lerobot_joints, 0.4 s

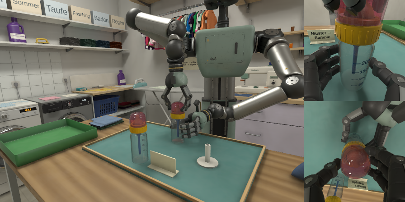R joints 121 39 -126 115 -66 15 77, 490 -216 168, 1 1 -100, 10 99 2, 50, tips 0 -32 144, 23 27 146, 0 35 147, -23 27 146. L joints 54 9 -120 95 53 -38 138, 486 -210 69, 72 -68 -17, -69 -73 0, 52, tips 0 35 145, 23 -34 146, 0 -34 146, -23 -34 147. Torso joints 769. Base. Camera 1219 -114 337, -94 -27 -19, -27 96 -5
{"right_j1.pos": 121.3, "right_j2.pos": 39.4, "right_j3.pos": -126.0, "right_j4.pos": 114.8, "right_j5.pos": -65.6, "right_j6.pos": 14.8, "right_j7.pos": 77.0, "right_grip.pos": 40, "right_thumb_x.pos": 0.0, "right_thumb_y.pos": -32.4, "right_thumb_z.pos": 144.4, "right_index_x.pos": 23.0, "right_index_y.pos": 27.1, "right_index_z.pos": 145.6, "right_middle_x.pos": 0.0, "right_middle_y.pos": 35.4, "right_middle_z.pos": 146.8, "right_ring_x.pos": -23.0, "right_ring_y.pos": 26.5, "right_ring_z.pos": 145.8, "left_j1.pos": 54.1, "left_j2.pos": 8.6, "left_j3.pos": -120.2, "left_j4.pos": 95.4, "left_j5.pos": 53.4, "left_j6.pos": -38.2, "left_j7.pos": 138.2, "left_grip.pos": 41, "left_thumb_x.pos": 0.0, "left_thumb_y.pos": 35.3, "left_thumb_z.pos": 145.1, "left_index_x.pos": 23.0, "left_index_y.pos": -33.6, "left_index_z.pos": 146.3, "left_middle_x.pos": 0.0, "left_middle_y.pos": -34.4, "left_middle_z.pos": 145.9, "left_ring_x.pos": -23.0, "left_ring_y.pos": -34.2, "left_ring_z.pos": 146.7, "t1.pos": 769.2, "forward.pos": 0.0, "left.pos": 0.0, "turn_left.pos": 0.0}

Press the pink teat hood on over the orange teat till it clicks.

{"right_j1.pos": 119.4, "right_j2.pos": 38.9, "right_j3.pos": -127.0, "right_j4.pos": 114.0, "right_j5.pos": -64.1, "right_j6.pos": 13.2, "right_j7.pos": 76.6, "right_grip.pos": 28, "right_thumb_x.pos": 0.0, "right_thumb_y.pos": -1.0, "right_thumb_z.pos": 133.6, "right_index_x.pos": 23.0, "right_index_y.pos": 13.2, "right_index_z.pos": 141.8, "right_middle_x.pos": 0.0, "right_middle_y.pos": 13.2, "right_middle_z.pos": 142.7, "right_ring_x.pos": -23.0, "right_ring_y.pos": 13.7, "right_ring_z.pos": 141.9, "left_j1.pos": 54.2, "left_j2.pos": 8.6, "left_j3.pos": -120.0, "left_j4.pos": 95.2, "left_j5.pos": 53.1, "left_j6.pos": -38.1, "left_j7.pos": 138.5, "left_grip.pos": 29, "left_thumb_x.pos": 0.0, "left_thumb_y.pos": 4.1, "left_thumb_z.pos": 135.2, "left_index_x.pos": 23.0, "left_index_y.pos": -16.2, "left_index_z.pos": 142.1, "left_middle_x.pos": 0.0, "left_middle_y.pos": -15.0, "left_middle_z.pos": 141.3, "left_ring_x.pos": -23.0, "left_ring_y.pos": -17.7, "left_ring_z.pos": 143.3, "t1.pos": 768.1, "forward.pos": -0.1, "left.pos": 0.1, "turn_left.pos": 0.0}
